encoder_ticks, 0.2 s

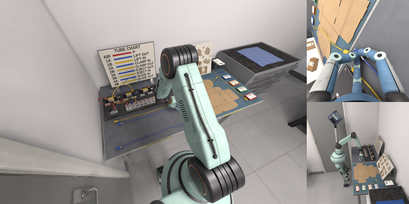R joints 1 48 113 -78 50 -18, 427 -195 16, -1 -75 -67, 1 67 -75, 0, tips 0 -3 140, 10 2 144, -10 2 144. Torso joints 315. Base. Head -20 53. Camera 38 185 709, 56 -21 -80, -34 -94 0
2059,2596,3338,1163,2613,1838,0,0,-3,140,10,2,144,-10,2,144,315,0,0,2048,1820,2652

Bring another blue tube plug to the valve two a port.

2059,2596,3338,1163,2613,1838,32,0,16,126,-24,-14,113,25,-14,112,315,0,0,2048,1820,2652
